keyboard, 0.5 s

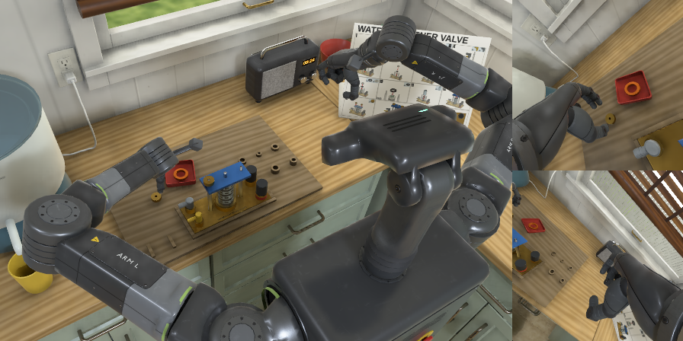R 227 690 865, 0 100 0, -67 0 75, 31, tips 16 15 107, 16 78 108, 6 44 74, -10 40 66, -21 39 60. L -222 904 737, 0 100 -1, 54 -1 -84, 41, tips 15 -19 124, 24 -75 125, 6 -75 125, -10 -40 66, -21 -39 59. Base. Camera 994, 3 75 66, 100 -5 0

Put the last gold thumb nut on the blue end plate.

R> x1 L> a4 f27
